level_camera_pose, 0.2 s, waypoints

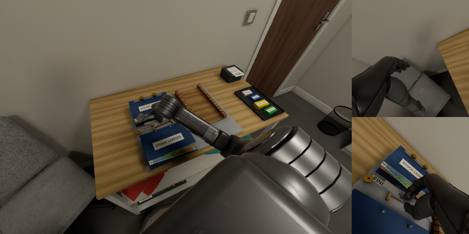R -84 561 452, 2 100 5, -42 -4 90, 13, tips 15 34 123, 23 61 125, 6 63 126, -10 43 56, -22 42 51. L -465 222 235, 0 100 0, 62 0 -79, 96, tips 15 12 123, 21 -106 124, 4 -106 125, -13 -107 122, -28 -104 102. Base. Head -38 50. Camera 662, 0 77 64, 100 0 0
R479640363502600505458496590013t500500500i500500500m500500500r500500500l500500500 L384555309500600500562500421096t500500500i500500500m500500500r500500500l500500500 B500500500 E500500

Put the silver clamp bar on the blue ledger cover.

R479646368503599511455492589000t505517494i498489496m499487493
